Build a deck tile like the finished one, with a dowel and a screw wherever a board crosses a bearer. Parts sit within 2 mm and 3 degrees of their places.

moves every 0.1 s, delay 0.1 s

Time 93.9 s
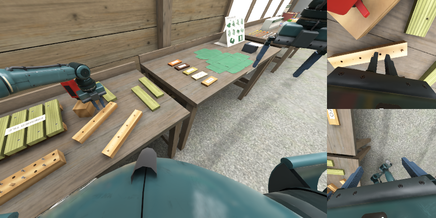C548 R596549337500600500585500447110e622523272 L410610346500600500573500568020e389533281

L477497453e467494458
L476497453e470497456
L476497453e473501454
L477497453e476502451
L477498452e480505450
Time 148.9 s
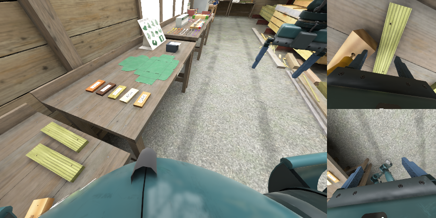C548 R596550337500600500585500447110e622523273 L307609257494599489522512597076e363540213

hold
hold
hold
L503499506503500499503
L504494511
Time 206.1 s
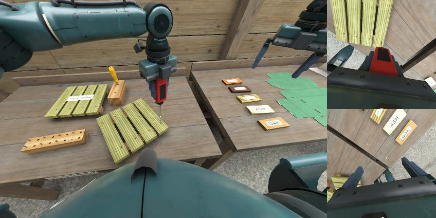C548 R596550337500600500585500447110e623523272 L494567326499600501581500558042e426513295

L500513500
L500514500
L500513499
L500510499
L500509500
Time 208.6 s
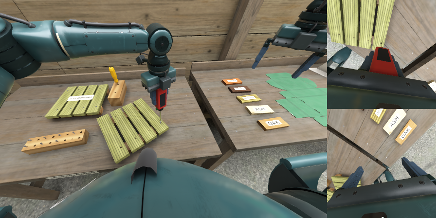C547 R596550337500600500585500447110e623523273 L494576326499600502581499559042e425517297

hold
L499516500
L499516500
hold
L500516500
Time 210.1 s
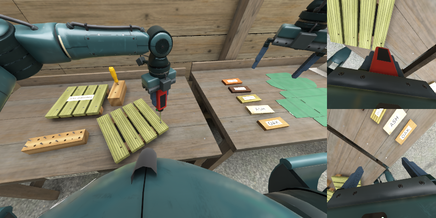C547 R596550337500600500585500447110e623523273 L494577326499600502580499559042e425518297

L500516499
L500516499
L500517500
hold
hold
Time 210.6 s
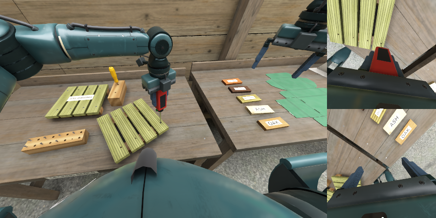C547 R596550337500600500585500447110e623523273 L494578326499600502580500560042e425518298

hold
L499516499500502500500
hold
L499516500
hold
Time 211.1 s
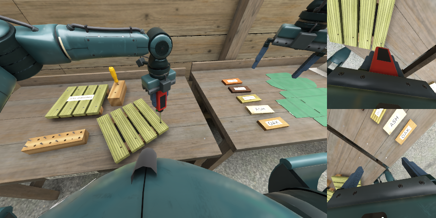C547 R596550337500600500585500447110e623523273 L494578326499600503580499560042e425518297

L500517500
hold
hold
hold
L499516500
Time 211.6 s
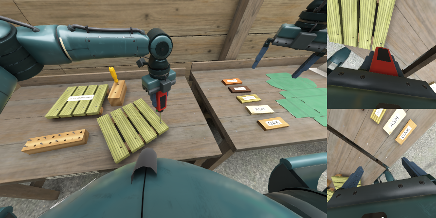C547 R596550337500600500585500447110e623523273 L494578326499600503580499560042e425518297

L499516500
L499517500
hold
hold
hold
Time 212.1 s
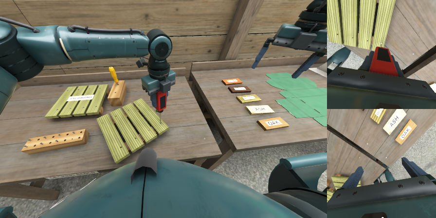C547 R596550337500600500585500447110e623523273 L494579326499600503580499560042e425519298

hold
L500517500
hold
hold
hold
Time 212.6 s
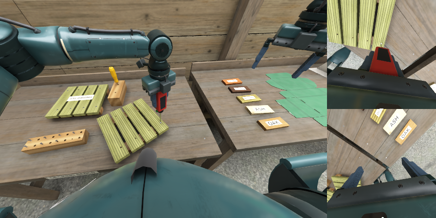C547 R596550337500600500585500447110e623523273 L494579326499600502580499560042e425519298

hold
L499517500
hold
hold
hold
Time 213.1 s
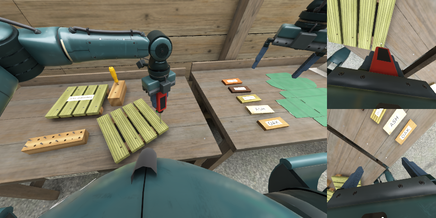C547 R596550337500600500585500447110e623523273 L494579326499600502580499560042e425519298

hold
L500517500
hold
hold
hold
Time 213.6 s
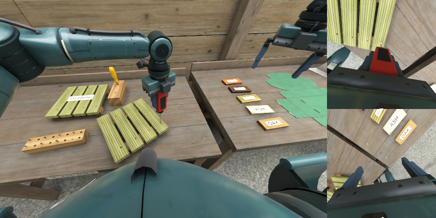C547 R596550337500600500585500447110e623523273 L494580326499600502580499561042e425519298

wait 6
L500507500
L499498499
L494490499
L487485498
L475486496
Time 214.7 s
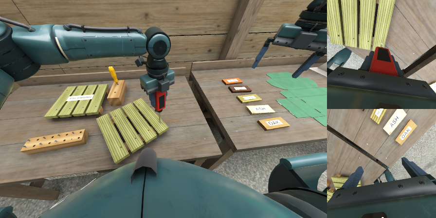C548 R596550337500600500585500447110e622523272 L492577325499600502581499558042e424518296

L464492495
L455496495499500500500e459498484
L449498494e457499480
L447499493e456502477
L447499493e458504475
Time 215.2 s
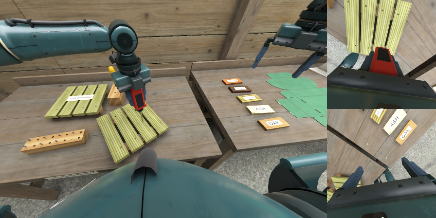C548 R596550337500600500585500447110e623523272 L467574322499600502581499558042e401517287

L447498494499500500500e460504472
L447499494e463505470
L447499494e465508468
L447498493e469507467
L448498493e472507466
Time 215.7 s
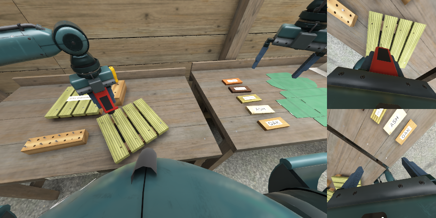C548 R596550337500600500585500447110e623523272 L441574319500600501581500558042e384520273

L448499493e475508466
L447499493499500500500e478510467
L447498494e481508467
L447499494e484507468
L449499494
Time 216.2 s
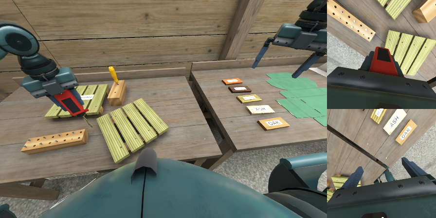C548 R596550337500600500585500447110e623523272 L412573315500600501582500558042e371524255

L456499494
L465501495
L475504497
L482506498
L490504499
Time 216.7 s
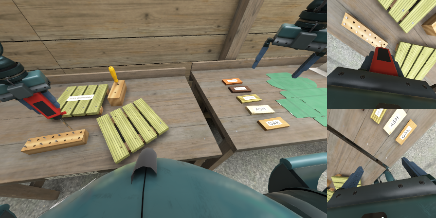C548 R596550337500600500585500447110e623523272 L392575313500600500581500558042e366528243

hold
hold
hold
hold
L502504499501500500500
L503508498502500501500
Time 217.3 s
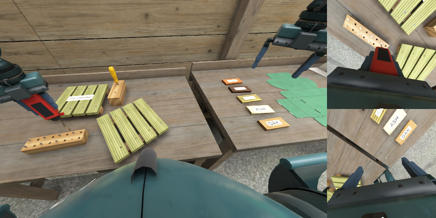C548 R596550337500600500585500447110e623523272 L391576313500600501581500558042e366529242

L502509498
L501506499
L500505500
L500505500
hold
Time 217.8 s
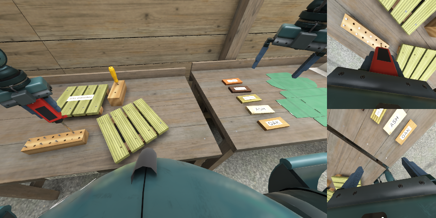C548 R596550337500600500585500447110e622523273 L391579312499600503581500558042e365530241

hold
hold
hold
hold
L500501500
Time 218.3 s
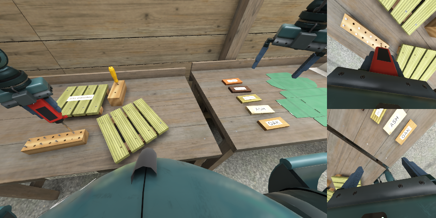C548 R596550337500600500585500447110e623523273 L392580312499600503581500558042e366531241

L500492500
L500481500
L502470500
L506467500
L520475501e504487509
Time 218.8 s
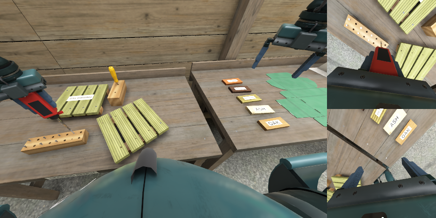C548 R596550337500600500585500447110e623523272 L392571312499600502581500558042e366529242

L535486502
L546493502
L551496502
L553497502
L552497503499500499500e516487529
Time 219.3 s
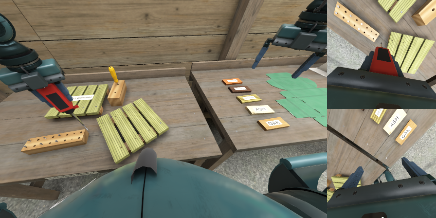C548 R596550337500600500585500447110e623523272 L416565313498600502581500558042e371523254

L552497503e519484529
L552497502
L552497502
L553497502
L553496502500500499500
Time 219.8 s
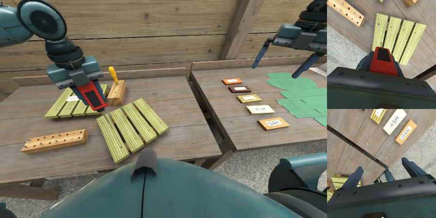C548 R596550337500600500585500447110e623523272 L442564314499600501581500558042e381517268

L552496502e533488528
L552497502e537488527
L550497502e537491525
L543498502499500499500e533494520
L534500502
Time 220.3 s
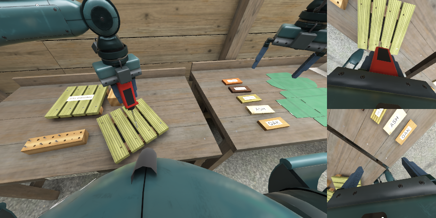C548 R596550337500600500585500447110e623523272 L470563315500600501581500558042e400511283

L525503501
L518505501
L509504501
hold
hold
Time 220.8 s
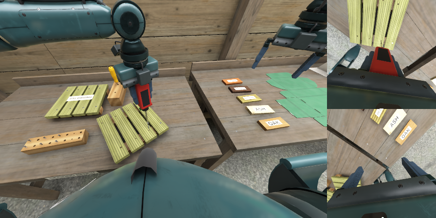C548 R596550337500600500585500447110e623523272 L480565316500600500581500558042e410511289

hold
hold
L500505498502500501500
L501511497503500502500
L501513497
L501513499
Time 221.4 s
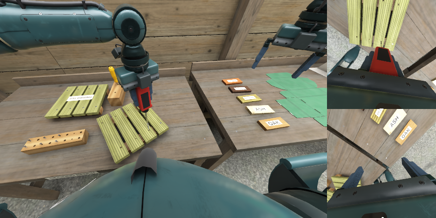C548 R596550337500600500585500447110e623523272 L480568315499600502581500558042e410511290

L500514500
L500514500
L500512500
L500510500
L499510500
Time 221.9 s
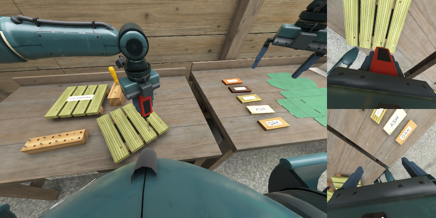C548 R596550337500600500585500447110e623523273 L480574316499600503581499558042e410515291

hold
L499510500
hold
hold
L499511500
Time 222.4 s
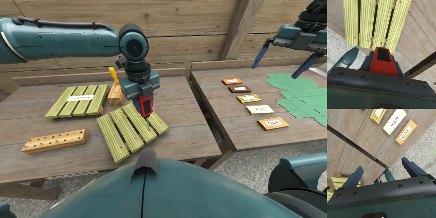C548 R596550337500600500585500447110e623523273 L480574316499600503581499558042e410515291

L499512501
L499514501
hold
L500515501
hold
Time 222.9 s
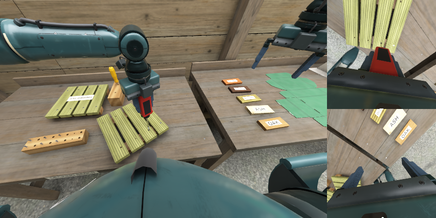C547 R596550337500600500585500447110e623523273 L480575316499600502581500559042e410515291

L499515501
hold
hold
L499515501
hold
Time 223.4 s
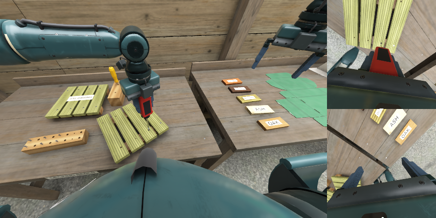C547 R596550337500600500585500447110e623523273 L480575316498600502581500559042e410515292

hold
L499515501
hold
hold
L499515501
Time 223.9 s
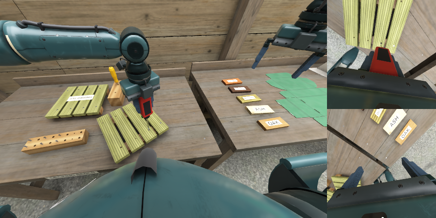C547 R596550337500600500585500447110e623523273 L480576316498600502581500559042e410516292

hold
L499515501
hold
L499515501
hold
